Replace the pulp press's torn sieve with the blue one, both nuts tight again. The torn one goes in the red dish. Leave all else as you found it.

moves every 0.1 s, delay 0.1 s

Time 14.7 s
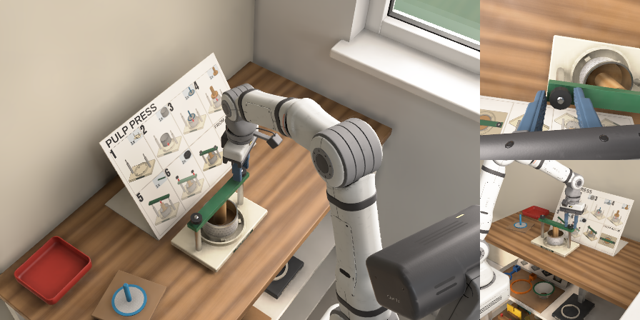C548 R500779494500600500452500412035e543682421

R500500500500559500500
R500500500500559500500
R500500500500560500500
R500499499500560500500
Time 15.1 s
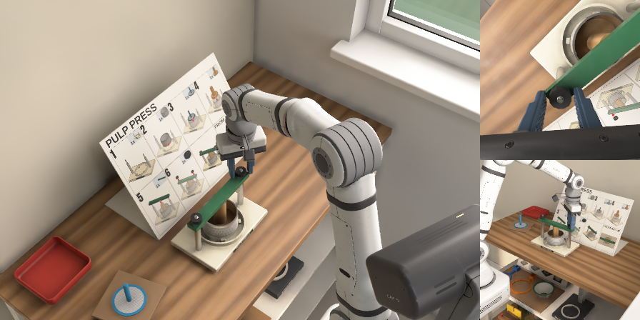C548 R500779494500600500404500472035e543682421

R500500500500559500500
R500500500501559499500
R500499500501559499500
R500499500500559500500
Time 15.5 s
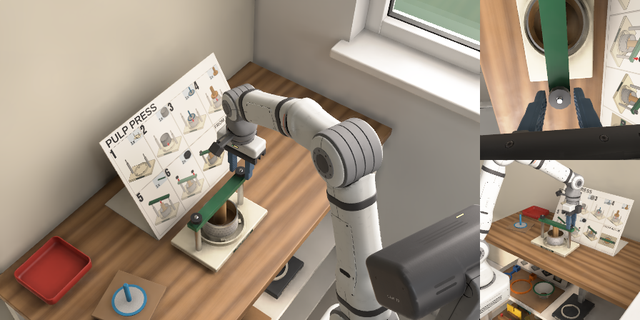C548 R500779494500600500425500566035e543682421

R500500500500559500500
R500500500501559500500
R500500500501559500500
R500499500501559500500
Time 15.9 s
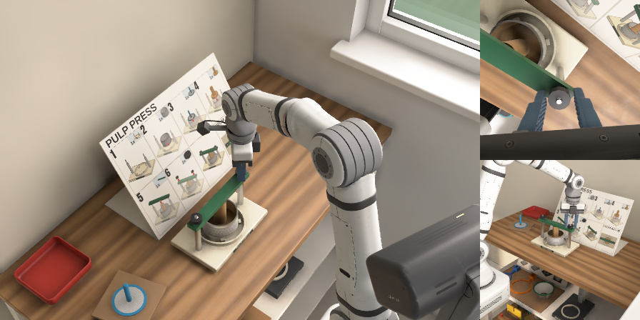C548 R500779494500600500494500600035e543682421

R500500500500555500483
R500500500500535500500
hold
hold
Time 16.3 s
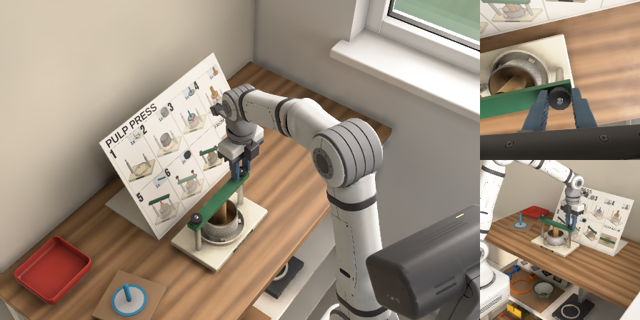C548 R500779494500600500571500570026e543682421

R501499500500496500500
R501499500500475500500
R501498500500452500490
R501497501500442500500
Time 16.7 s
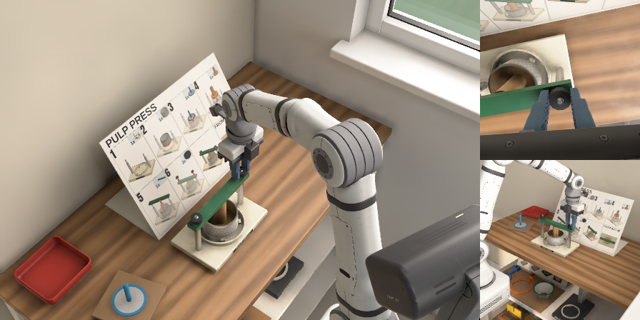C548 R500779494500600500561500579026e543682421

R501496501500440500500
R501495501500440500500
R501494501499440500500
R501494501499439500500
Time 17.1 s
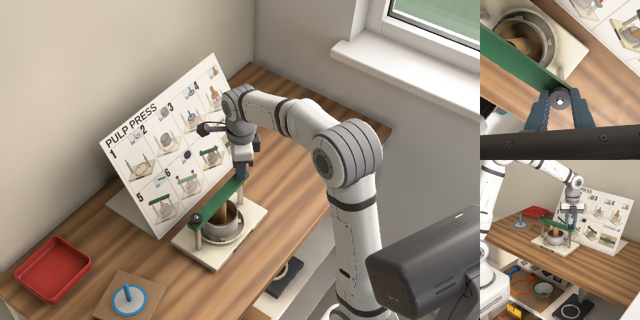C548 R500779493500600500478500598026e543682420

R500494501500439501500
R500494501500440501500
R500494501500440501500
R500494501500439500500
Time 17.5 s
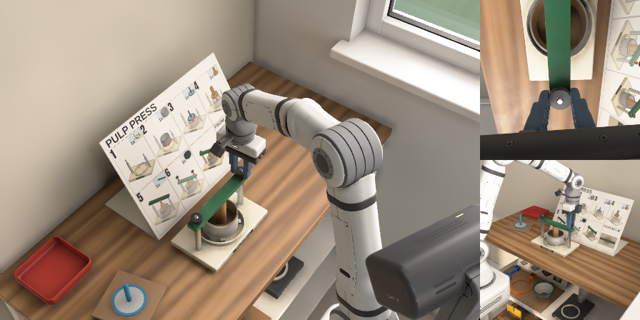C548 R500779493500600500416500554025e543682421

R500495501500439500500
R500495501500440501500
R500495501500440501500
R500495501500440501500
